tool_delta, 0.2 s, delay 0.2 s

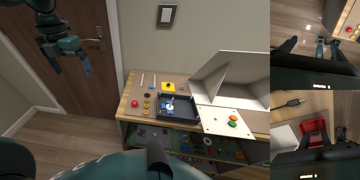R 669 411 215, -1 100 -1, -16 -1 -99, 35. L -226 220 324, 0 100 0, 99 0 -16, 110. Base. Camera 437, 0 69 72, 100 0 0

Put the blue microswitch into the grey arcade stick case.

R453507458500500512505
